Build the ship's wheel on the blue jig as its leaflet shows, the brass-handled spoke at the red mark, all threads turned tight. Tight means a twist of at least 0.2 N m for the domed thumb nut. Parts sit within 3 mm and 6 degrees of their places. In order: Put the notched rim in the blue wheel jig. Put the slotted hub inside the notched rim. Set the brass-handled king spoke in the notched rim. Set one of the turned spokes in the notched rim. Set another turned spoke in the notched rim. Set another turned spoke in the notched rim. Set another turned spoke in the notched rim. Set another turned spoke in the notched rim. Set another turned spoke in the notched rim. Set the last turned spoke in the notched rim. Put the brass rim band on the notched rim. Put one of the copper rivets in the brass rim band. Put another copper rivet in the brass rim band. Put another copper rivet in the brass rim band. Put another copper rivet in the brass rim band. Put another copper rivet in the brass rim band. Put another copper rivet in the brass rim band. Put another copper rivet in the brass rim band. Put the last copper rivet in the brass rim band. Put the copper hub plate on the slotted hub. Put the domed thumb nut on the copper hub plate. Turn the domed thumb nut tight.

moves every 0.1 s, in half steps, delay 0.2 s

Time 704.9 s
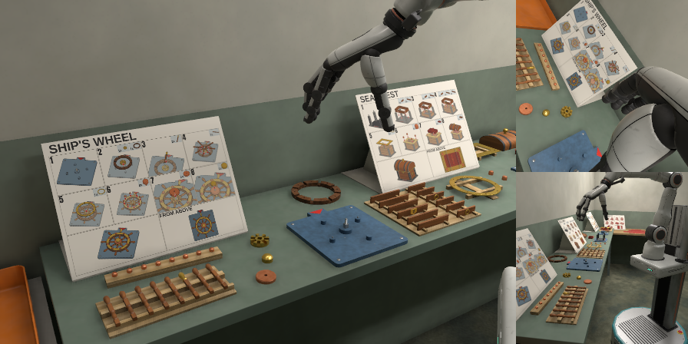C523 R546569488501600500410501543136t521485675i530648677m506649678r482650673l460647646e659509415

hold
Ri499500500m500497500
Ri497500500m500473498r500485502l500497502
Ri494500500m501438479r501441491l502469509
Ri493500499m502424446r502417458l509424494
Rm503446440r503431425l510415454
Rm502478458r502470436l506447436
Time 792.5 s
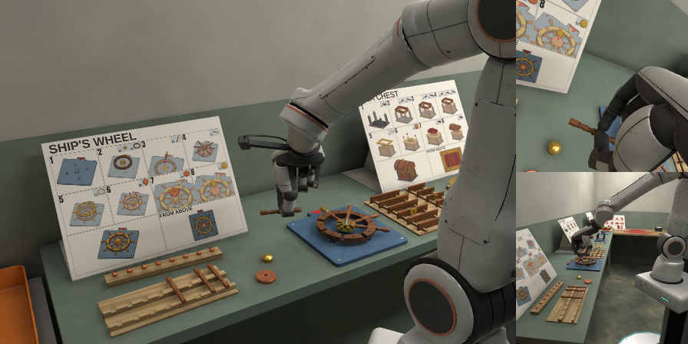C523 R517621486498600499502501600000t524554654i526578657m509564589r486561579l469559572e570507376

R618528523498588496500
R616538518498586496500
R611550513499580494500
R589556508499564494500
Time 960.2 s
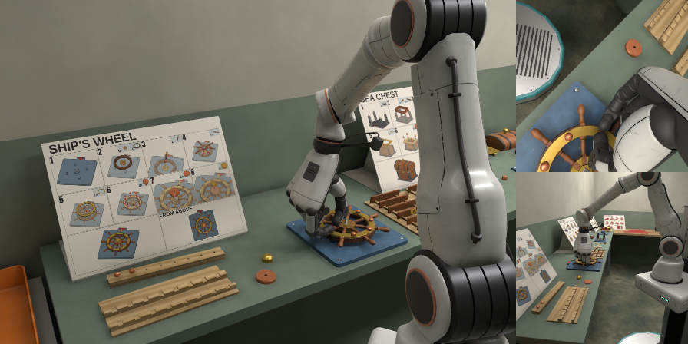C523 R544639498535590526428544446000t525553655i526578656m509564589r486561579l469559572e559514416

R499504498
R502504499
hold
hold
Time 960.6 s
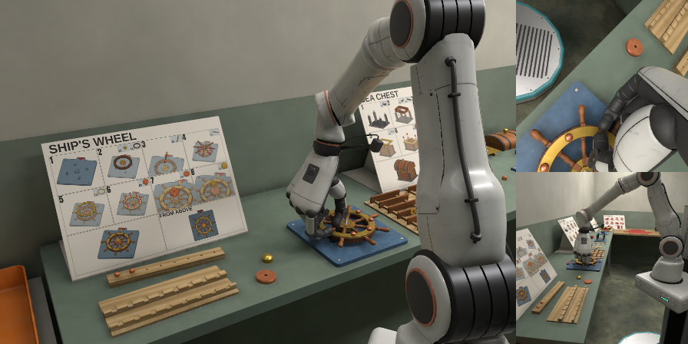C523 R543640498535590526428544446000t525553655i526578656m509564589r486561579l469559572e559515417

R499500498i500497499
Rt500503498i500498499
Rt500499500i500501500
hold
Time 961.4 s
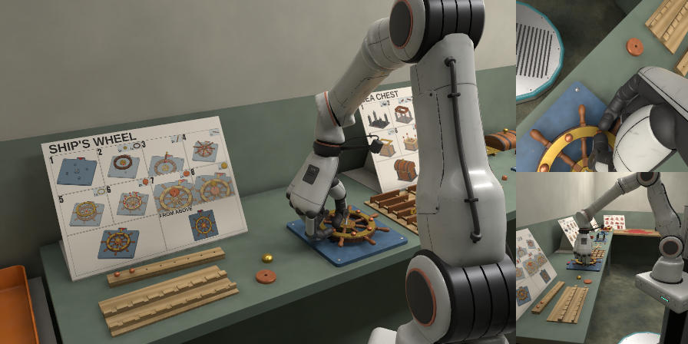C523 R543641498535590526428544446000t525552655i526579656m509564589r486561579l469559572e559515417

Ri499503500
Ri500502500
hold
Rm500499505r501499502l500498503
Rt500501500m500498510r501499505l500498504
Ri500500501m500497511r501496507l500498508
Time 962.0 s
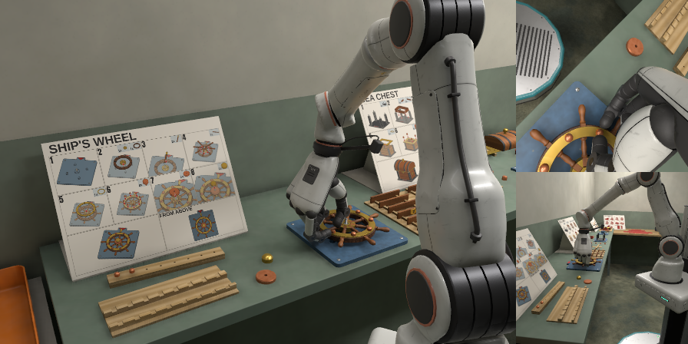C523 R543641498535590526428544446005t525548655i525584656m509564589r486561579l469559572e559515417

Rr500498508
Rt500499499i500501500m500499505r499500506l501499503
R499486498t500499500m500500503r499500506l501500502
R494468496500498500500t500499500m500500503r499500503l501500502
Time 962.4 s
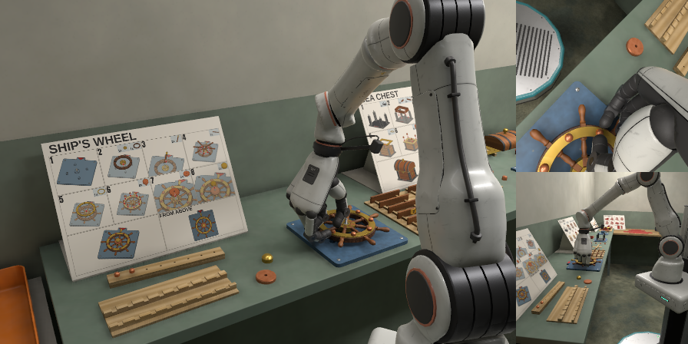C523 R543641498535590526428544446003t525549655i526585657m509561600r487557587l469556580e559515417

R466462489499494503500m500501503r500500503l500500502
R432466481495490504500r500500502l500500503
R403474471494486505500
R386480466494482507500l501500502
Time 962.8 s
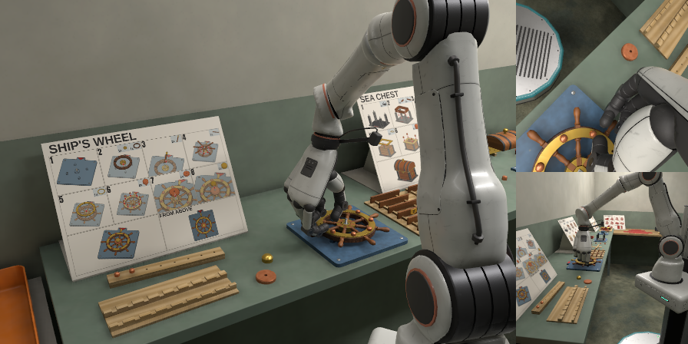C523 R540635497533590527429543444004t525548655i526586656m509561604r486558593l470556582e559514414

R380488464493482508500l501499501
R376490464493482508500
R379494465493482508500
R378496463491482509500
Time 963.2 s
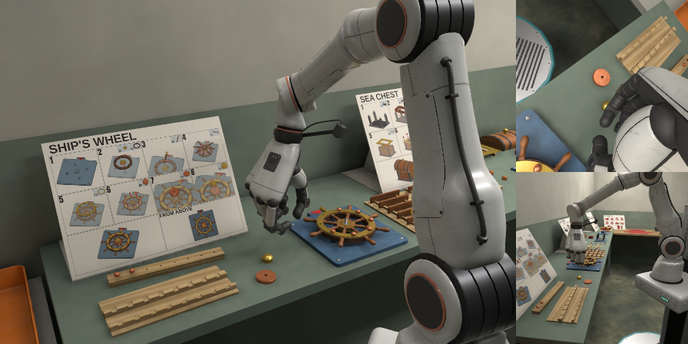C523 R516631490526593526435537434005t525548655i526586656m509562605r486557594l470556585e553514413

R376500464491480509500
R379502465492480510500
R377504466492482510500
R379506467491482509500
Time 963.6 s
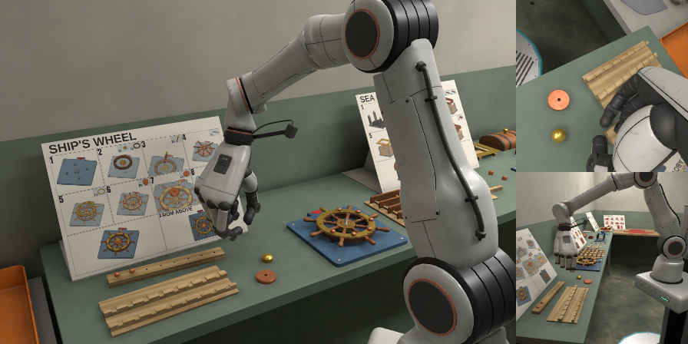C523 R488630482519595523444530423005t525548655i526586656m509562605r486557594l470555585e543518417

R379510467490482507500
R379514467493482508500
R379522467493480508500
R389526469492482506500
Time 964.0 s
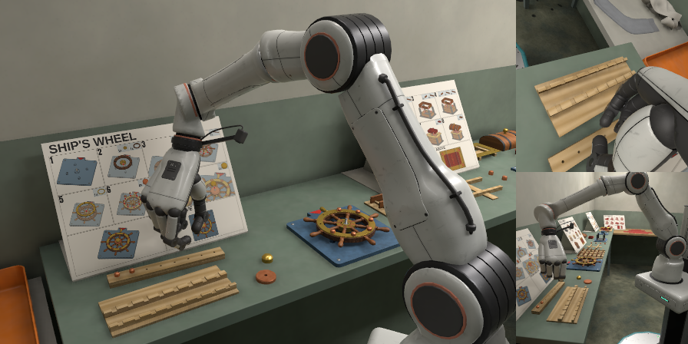C523 R464632475512597519453523415005t525548655i526586656m509562605r486557594l470555585e529526422

R415532477494488505500
R445536485496492506500
R475526494498496505500
hold
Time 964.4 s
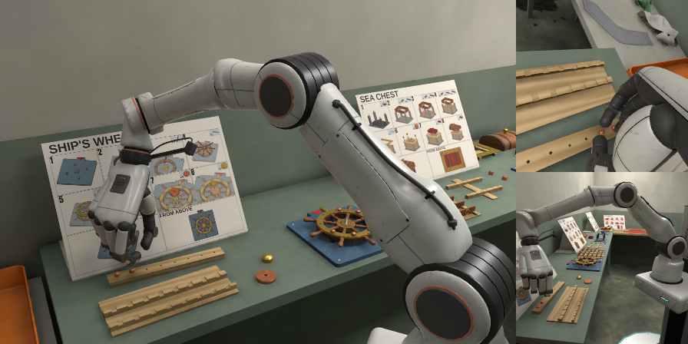C523 R436638467507599514465516408005t525548655i526586656m509562605r486557594l470555585e514540426

hold
R503498501
hold
R502502499
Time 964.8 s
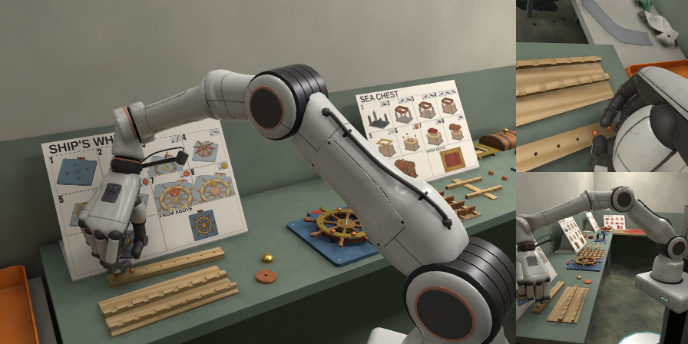C523 R433641466505599513466514407005t525548655i526586656m509562605r486557594l470555585e512543427

R502506499
R502510499
R502510499
R504508498
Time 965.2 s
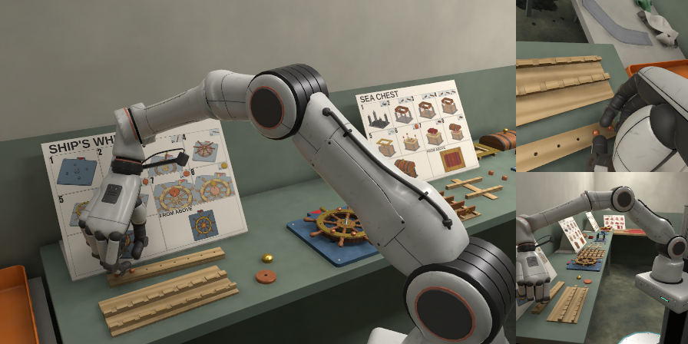C523 R433642466505599513466514407005t525548655i526586656m509562605r486557594l470555585e512543427

R502506499
R502508499
R502508499
R502506499
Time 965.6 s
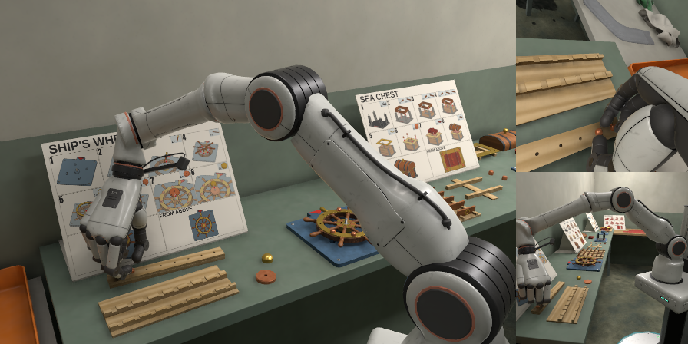C523 R433644466505599513466514407005t525548655i526586656m509562605r486557594l470555585e511544427

R502504499
R502504499
R502506499
hold
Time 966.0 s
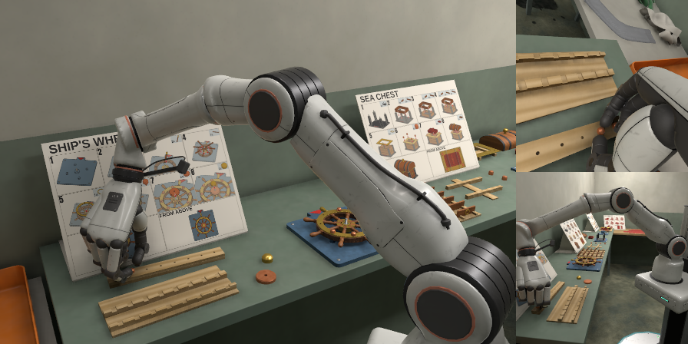C523 R433646466505599513466514407005t525548655i526586656m509562605r486557594l470555585e511545427

R502498499i499500501
hold
Ri499500501
R502498499
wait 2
Rt500505500i501495500
hold
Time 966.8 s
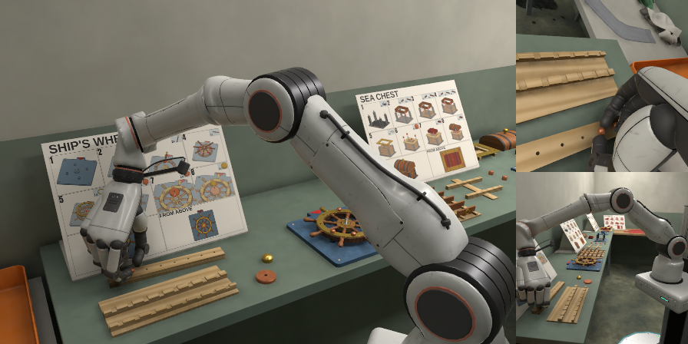C523 R433646466505599513466514407004t525548655i525585657m509562605r486557594l470555585e511545427

Rt500505500i501495500
Rt500503500i500495500
Rt500503500i499500500
Rt500499500i500499500
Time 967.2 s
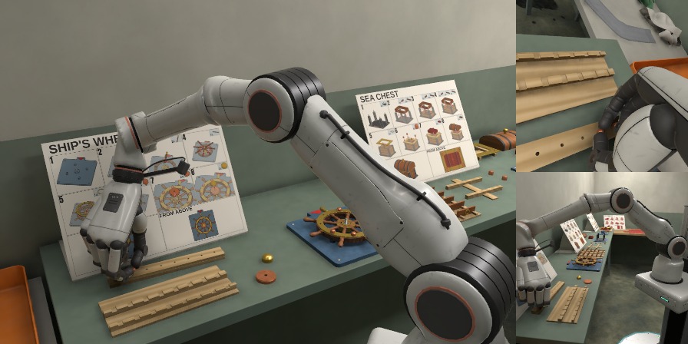C523 R433646466505599513466514407000t525553655i526581657m509562605r486557594l470555585e511545427

Rt500501498i501497498m500500499r500500499l500500499
Rt500502498i501495498m500500496r500500496l500501497
Rm500499495l501500496
Rt500504498i500496498m500500495r500500496l501501496
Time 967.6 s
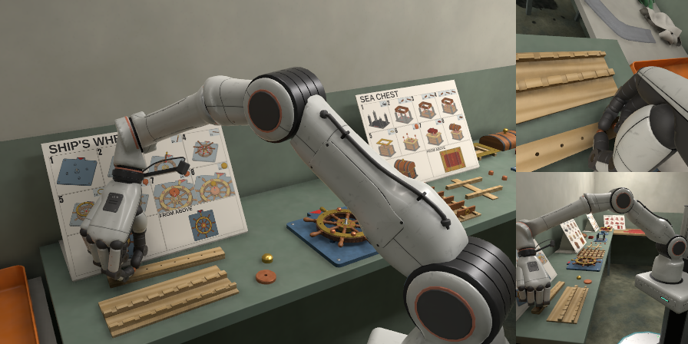C523 R433646466505599513466514407000t524553655i526580657m509562605r486557594l470555585e511545427

Rt501505498i501495498m500500495r500500496l501501496
Rm500500496r500500496
Rt501506498m500500496r500501496l500501497
Rt501506497i501495497m500500496r500501496l500501497
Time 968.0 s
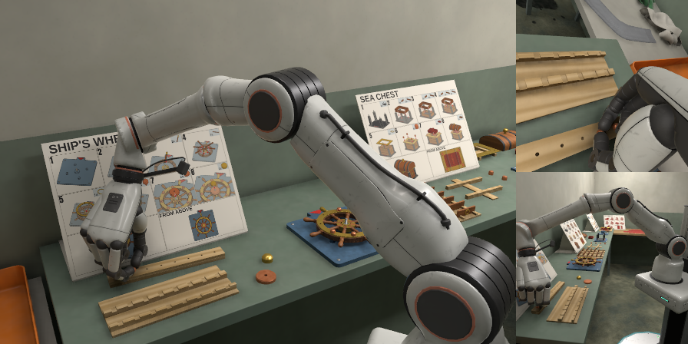C523 R433646466505599513466514407000t524553654i526579656m509562598r486557588l470557579e511545427

Rm500500496r499501496l500501497
R504498498t501506497m500500496r499501496l500501497
hold
Ri500495498m500501497r500502497l500501498
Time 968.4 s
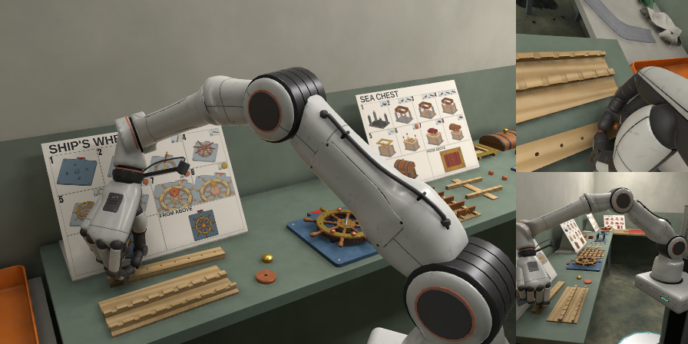C523 R433646466505599513466514407000t524553655i527578656m509562593r486558584l470558576e511545427

hold
Rm500502498r500502498
hold
R502498499504500500500
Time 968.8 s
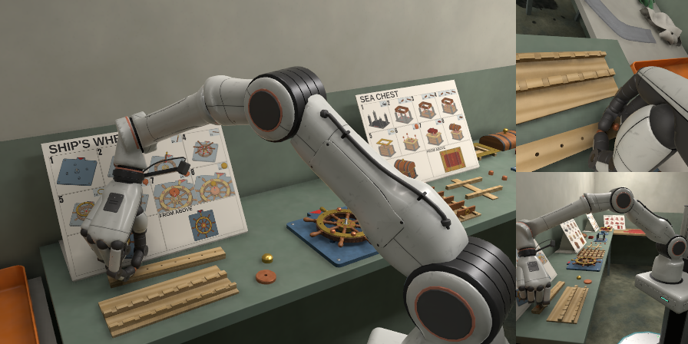C523 R433646466505599513466514407000t524553655i526578656m509563589r486560580l469559573e511544427

R501496497510500498500
R500494496514500496500
R499494494515498495500
R499494494515500495500
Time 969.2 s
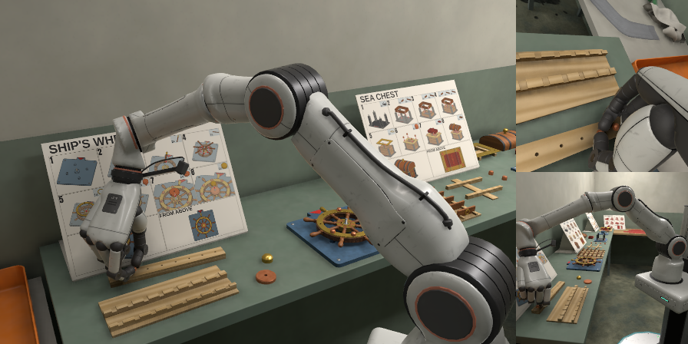C523 R433646466506598518466519408000t524553655i526578656m509564589r486561580l469559573e511543426

R500492496517500494500
R500488496516500493500
R503480497515502493500
R521466503509508496500
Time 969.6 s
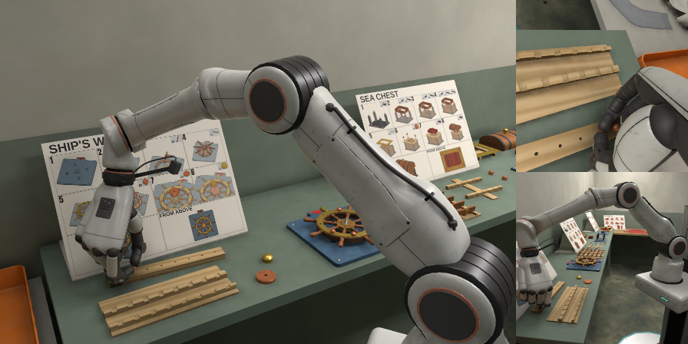C523 R433645466510595528468530410000t524553655i526578656m509564589r486561580l469559573e511539421

R547454516504516498500
R579452534503528501500
R605462542502538499500
R621472548501544497500
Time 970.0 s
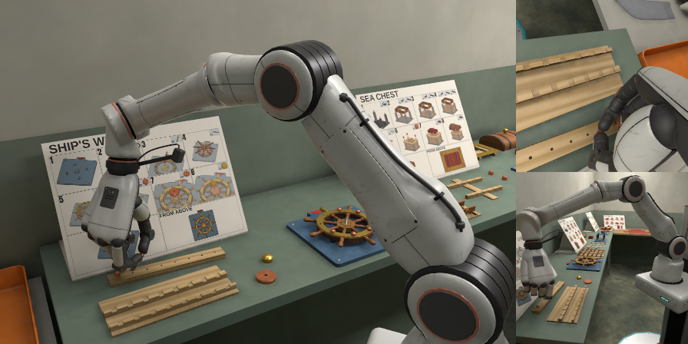C523 R440637469516593535461538416000t524553655i526578656m509564589r486561580l469559573e515534418

R621480548499546498500
R622486550501548497500
R624488551501546497500
R622492550501546497500
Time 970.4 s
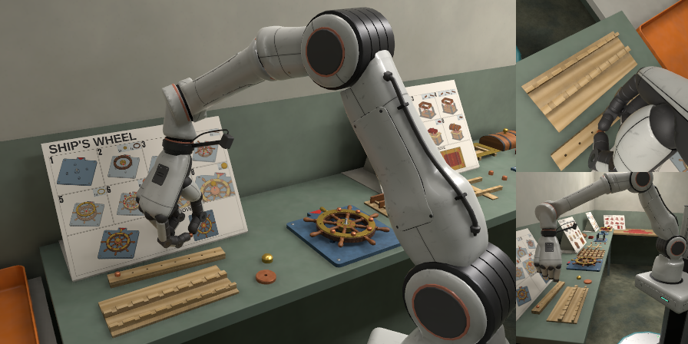C523 R463632478525592529438539431000t524553655i526578656m509564589r486561580l469559573e531523417

R625496553502546495500
R624498551502546495500
R624500549500546496500
R624504551500546496500
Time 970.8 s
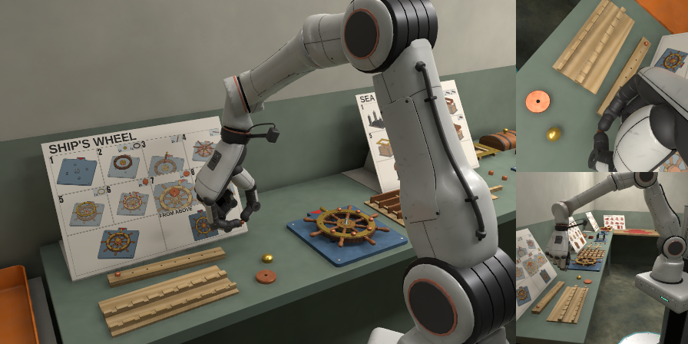C523 R494630491536592517417540462000t524553655i526578656m509564589r486561580l469559573e544517416

R625508553502546495500
R620512551502544495500
R614518547500540496500
R590524538501530497500
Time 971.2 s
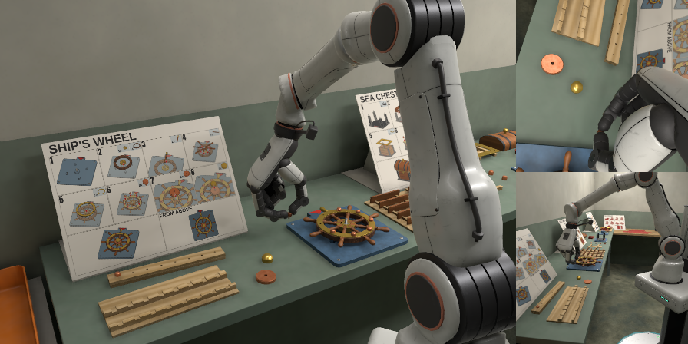C523 R522632502542591502409542493000t524553655i526578656m509564589r486561580l469559573e553516418

R556526523503520497500
R526518510
R505506502501502497500
Rt501507496i501496499
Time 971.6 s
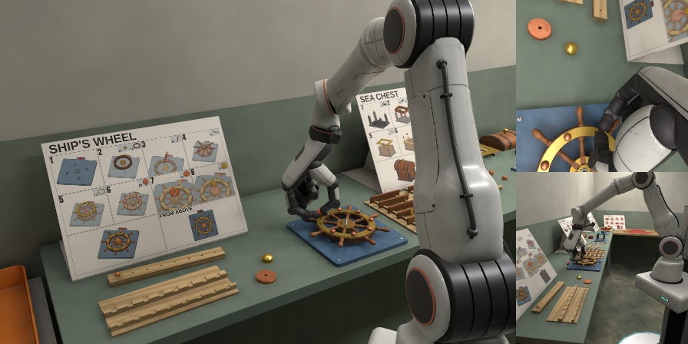C523 R539637508542590493411543513000t524553655i526578656m509564589r486561580l469559573e559517422

hold
hold
hold
hold
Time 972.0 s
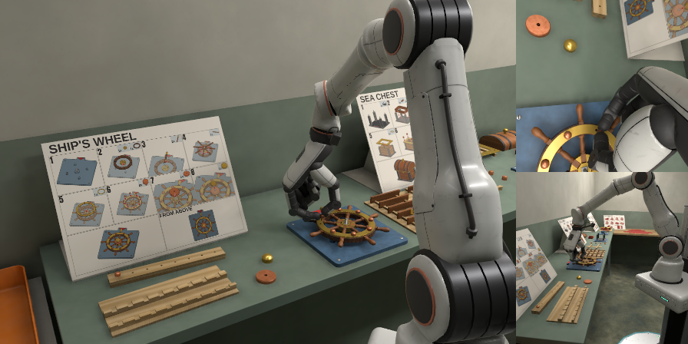C523 R539637509543590493411543513000t524553655i526578657m509564589r486561580l469559573e559518423

R499500498
hold
R499498498
R499498498
hold
R499500498
R498502496
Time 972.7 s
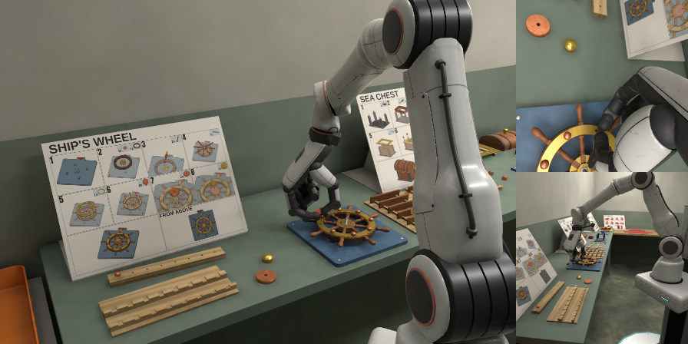C523 R539637509543590493411544513000t524553655i526578657m509564589r486561580l469559573e559518423

R498506496
R500506496
R501506497
R499504498
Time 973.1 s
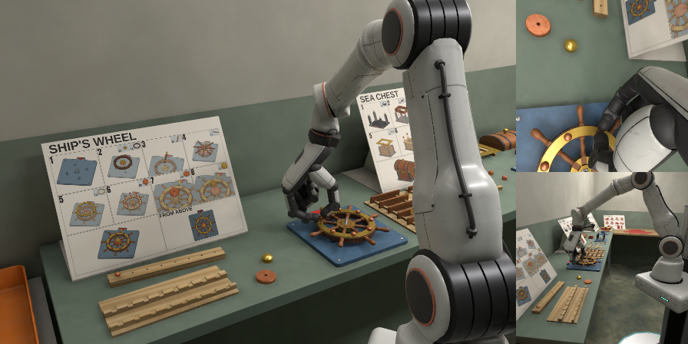C523 R538639508543590493411544513000t524553655i526578657m509564589r486561580l469559573e558518423

R499502498
R499502498
R501504497
R501504497
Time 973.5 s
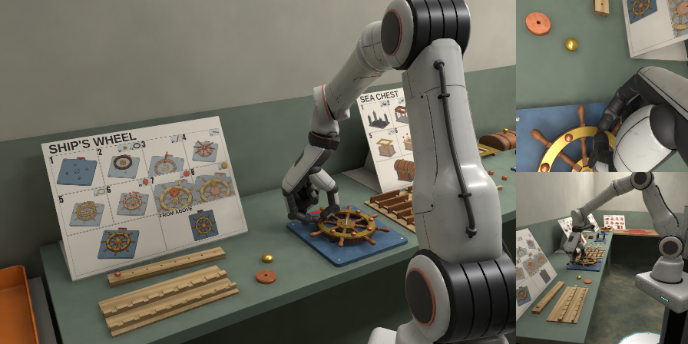C523 R538640508543590493411544513000t524553655i526578657m509564589r486561580l469559573e558518424

hold
hold
Rt501506497i500497499
Rt500502499i500499500
Rt500499500i500501500
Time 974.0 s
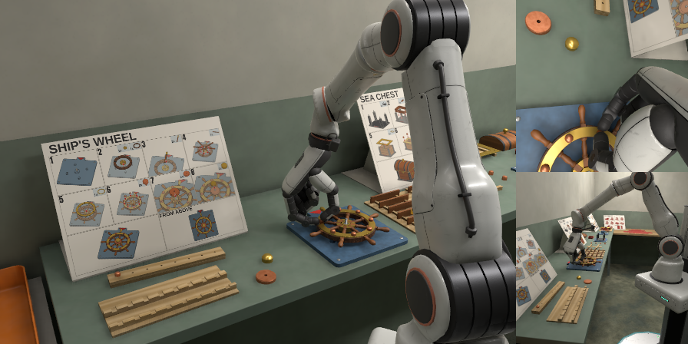C523 R538641508543590493411544513000t524553655i526578657m509564589r486561580l469559573e558518424

hold
Rt500498500i500502500
Rt500497500i500503500
Rt500496500i500504500
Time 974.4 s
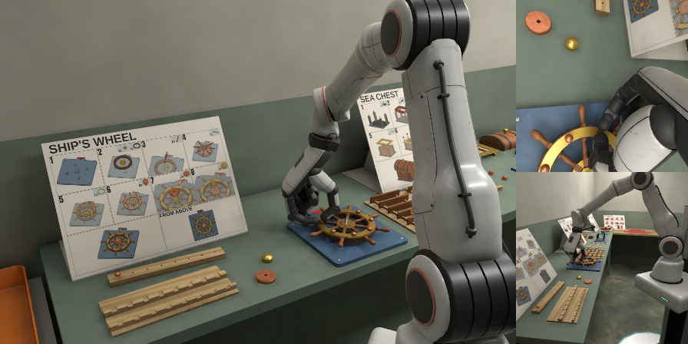C523 R538641508543590493411544513000t524553655i526579657m509564589r486561580l469559573e558518424

Rt500498500m500499503r500499502l500499502
hold
Ri499501500r500499502
Rm500500501
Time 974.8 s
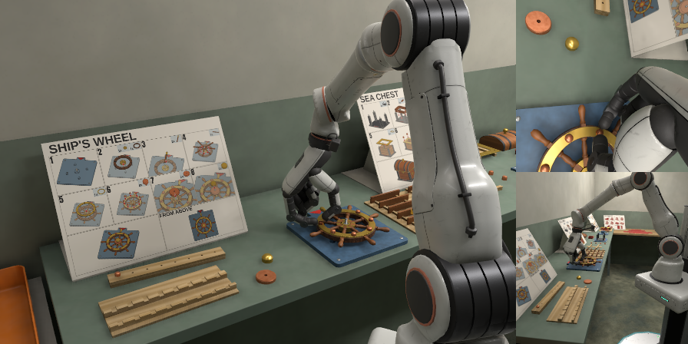C523 R538641508543590493411544513003t524549655i526583657m509564589r486560580l469559573e558518424

hold
hold
R497480497500498500500t500499500i500502500m500499505r500499503l501498503
R485464491501494502500m500499508r500497505l501498505
R451460479502482504500m500500509r500499508l500499505
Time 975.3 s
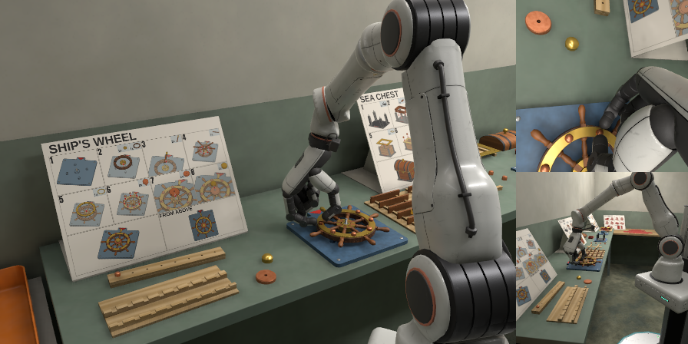C523 R538641508543590493411544513003t524549655i525584657m509563592r486559582l469558574e558518424

R416468461501470506500m499500507r500500506l500500504
R392476450499462507500m500499504r500501505l500501504
R384484447500460509500m500500503r500500503l501500502
R377488446498458510500m500500502r500500503l501500502
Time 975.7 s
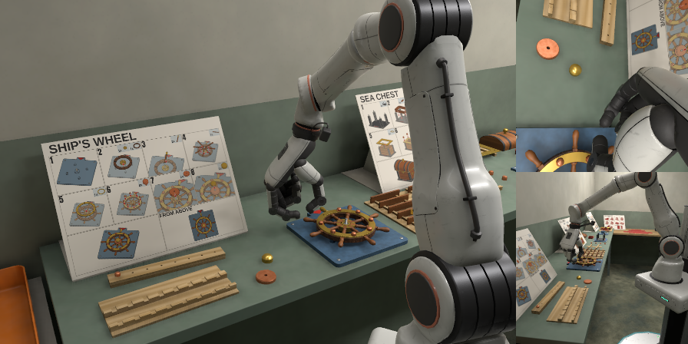C523 R528633504541591500409541501005t524548655i525586657m509562602r486557590l469556580e556516419

R377492446496456511500
R377496446494456511500m500500501l500499501
R377498446494456511500l500499501
R377502448494456511500
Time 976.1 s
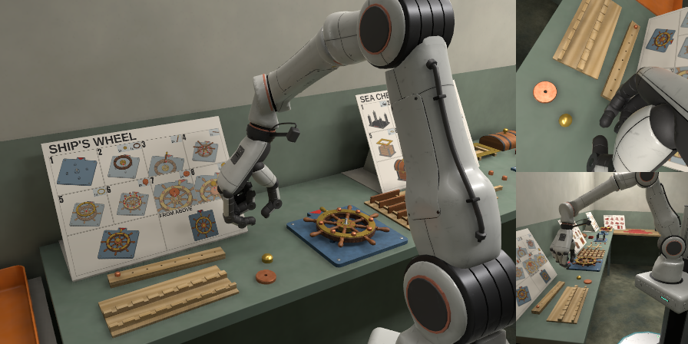C523 R497630492532594512412534467004t524548655i525586657m509561605r486557594l470556583e549516416

R377504446493456510500l501500501
R377506448492456510500
R378506450492458510500
R379510452491458509500
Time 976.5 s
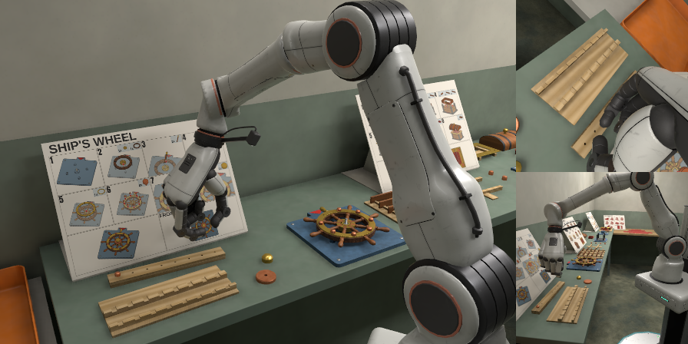C523 R469631480521596517427527438004t524548655i525586657m509561605r486557594l470556584e538520418

R378516450491456509500
R384524454493458508500
R390528456492462506500
R422534468494472505500
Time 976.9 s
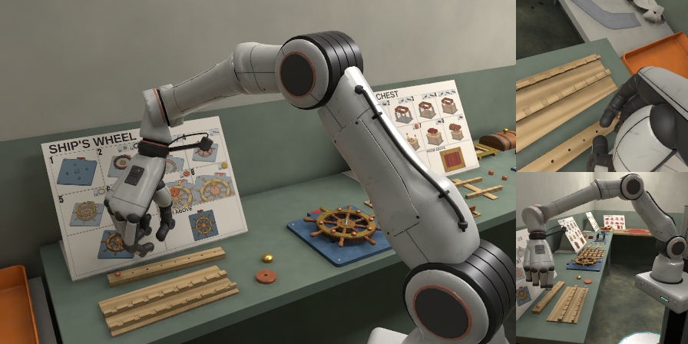C523 R442634470510598516450519415004t524548655i525586657m509561605r486558594l470556585e522531423

R455536483495484504500
R481522493497492503500
R497506499
hold
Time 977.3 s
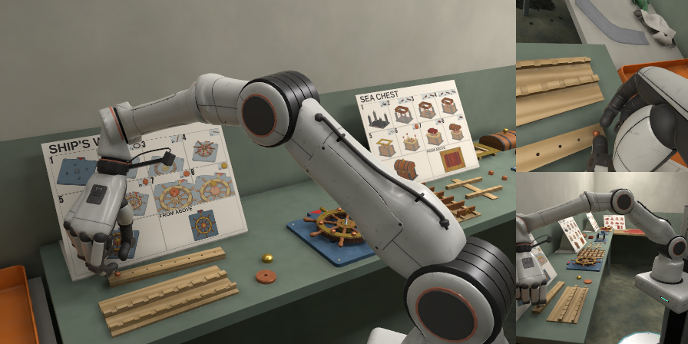C523 R426641463506599513467514407004t524548655i525586657m509561605r486558594l470556585e509546426

hold
hold
hold
hold
R503498501
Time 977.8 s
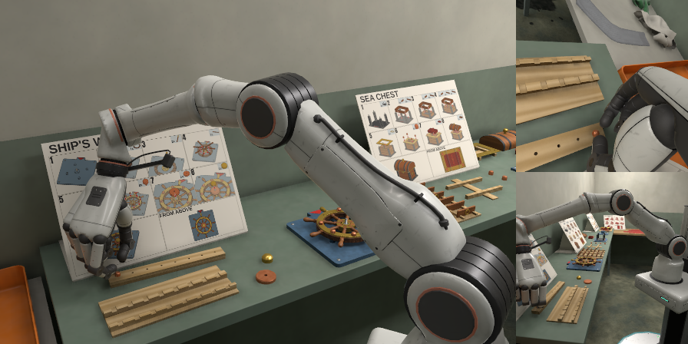C523 R426641463505599513467514407004t524548655i525586657m509561605r486558594l470556585e508546426

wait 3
R502500499
R502504499
R503508497
R503510497
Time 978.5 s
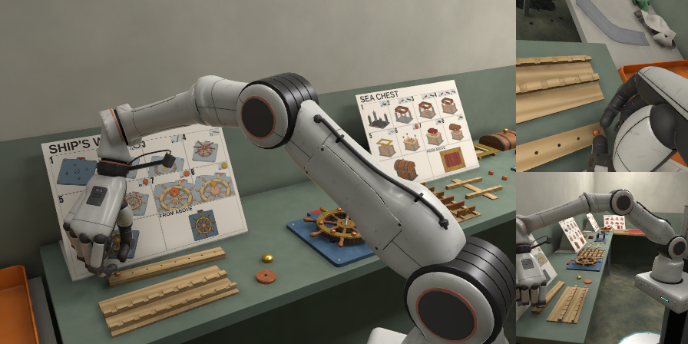C523 R426641463505599513467514407004t524548655i525586657m509561605r486558594l470556585e508547426

R502508499
R502508499
R502508499
R502508499
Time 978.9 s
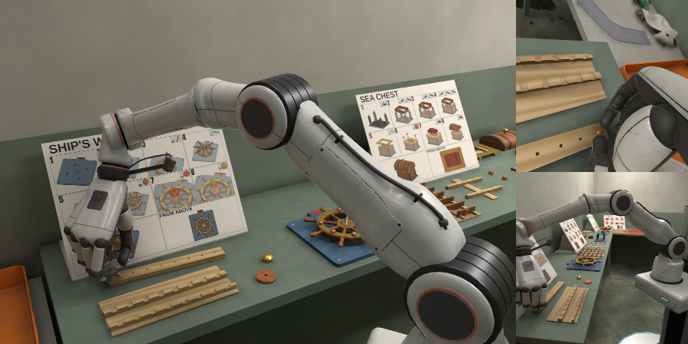C523 R426644463505599513467514407004t524548655i525586657m509561605r486558594l470556585e508547426

R502506499
R502506499
R502504499
R502504499
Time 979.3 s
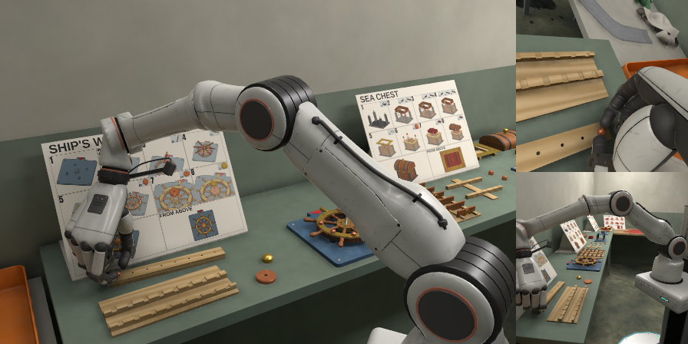C523 R426646463505599513467514407004t524548655i525586657m509561605r486558594l470556585e508548426

R502504499
R502498499
Ri499500501
hold
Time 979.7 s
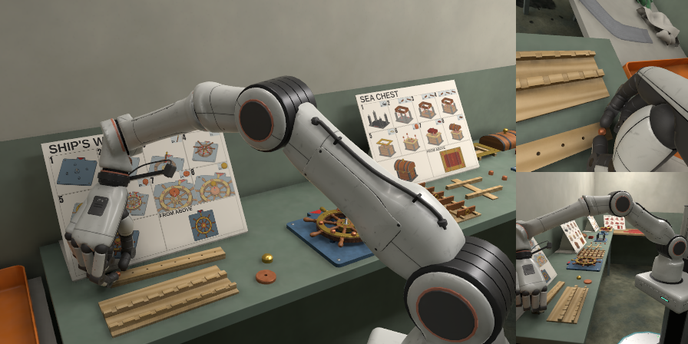C523 R426647463505599513467514407004t524548655i526585656m509561605r486558594l470556585e507548427

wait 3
Rt500502500i500498500
Rt500505500i500495500
hold
Rt500504500i500495500
